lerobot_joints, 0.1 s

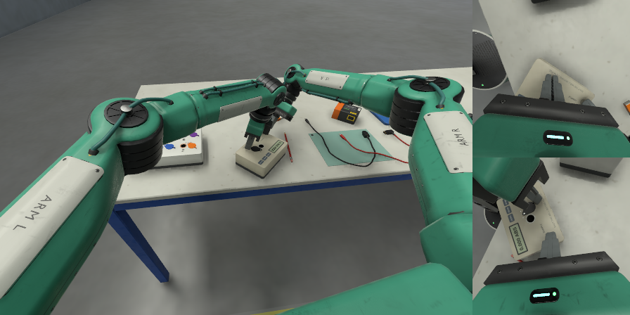R joints 94 38 -110 57 -40 84 -103, 703 -283 926, -24 57 -79, 92 39 0, 0. L joints 95 -23 -106 42 95 -88 125, 643 -201 925, 12 19 -97, 87 -49 1, 2. Torso joints 595. Camera 134 -24 1389, 69 -18 -70, -25 -97 0
{"right_j1.pos": 93.8, "right_j2.pos": 38.3, "right_j3.pos": -109.6, "right_j4.pos": 56.6, "right_j5.pos": -39.8, "right_j6.pos": 83.7, "right_j7.pos": -102.9, "right_grip.pos": 0, "left_j1.pos": 94.8, "left_j2.pos": -22.5, "left_j3.pos": -105.8, "left_j4.pos": 42.3, "left_j5.pos": 95.0, "left_j6.pos": -88.4, "left_j7.pos": 124.7, "left_grip.pos": 2, "t1.pos": 594.6}

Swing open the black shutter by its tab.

{"right_j1.pos": 93.5, "right_j2.pos": 38.1, "right_j3.pos": -109.7, "right_j4.pos": 56.5, "right_j5.pos": -40.0, "right_j6.pos": 83.2, "right_j7.pos": -103.0, "right_grip.pos": 0, "left_j1.pos": 93.8, "left_j2.pos": -22.5, "left_j3.pos": -104.0, "left_j4.pos": 41.6, "left_j5.pos": 95.2, "left_j6.pos": -92.1, "left_j7.pos": 140.3, "left_grip.pos": 5, "t1.pos": 594.7}
